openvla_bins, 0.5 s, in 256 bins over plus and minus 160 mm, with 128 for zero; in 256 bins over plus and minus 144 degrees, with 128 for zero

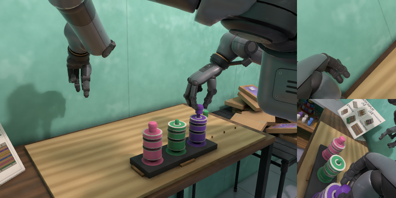R 169 19 843, -1 94 33, -97 6 -22, 16, tips 17 31 123, 25 63 125, 6 65 124, -14 43 57. L -217 -31 869, 0 95 30, 44 27 -86, 60, tips 17 -9 123, 27 -85 124, 6 -85 125, -13 -40 66. Camera 447, 0 -95 -31

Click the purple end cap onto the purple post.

127 140 132 128 128 128 4 128 128 128 128 128 128 128 128 128 128 128 128 128 128 128 128 128 128 159 128 128 128 128 128 128 128 128 128 128 128 128
